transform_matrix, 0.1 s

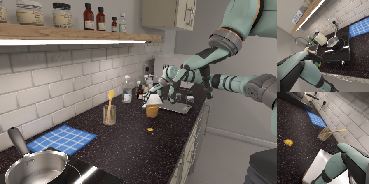R 370 -614 102, 3 9 -100, 99 -15 2, 81, tips 13 -16 100, 19 93 103, 3 91 105. L 537 -40 346, 0 0 -100, -100 0 0, 81, tips 13 10 103, 18 -89 104, 3 -90 105. Camera 772 279 468, -31 -90 -30, -95 31 5
right matrix: 0.151 0.988 0.029 0.370 0.984 -0.153 0.089 -0.614 0.093 0.015 -0.996 0.102; gripper: 0.081; thumb: 0.013 -0.016 0.100; index: 0.019 0.093 0.103; middle: 0.003 0.091 0.105
left matrix: -0.001 -1.000 0.000 0.537 -1.000 0.001 0.001 -0.040 -0.001 0.000 -1.000 0.346; gripper: 0.081; thumb: 0.013 0.010 0.103; index: 0.018 -0.089 0.104; middle: 0.003 -0.090 0.105

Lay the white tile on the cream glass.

right matrix: 0.164 0.986 0.031 0.370 0.982 -0.166 0.088 -0.616 0.092 0.016 -0.996 0.102; thumb: 0.013 -0.004 0.103; index: 0.017 0.075 0.108; middle: 0.003 0.082 0.106
left matrix: -0.001 -1.000 0.001 0.537 -1.000 0.001 0.001 -0.040 -0.001 -0.001 -1.000 0.346
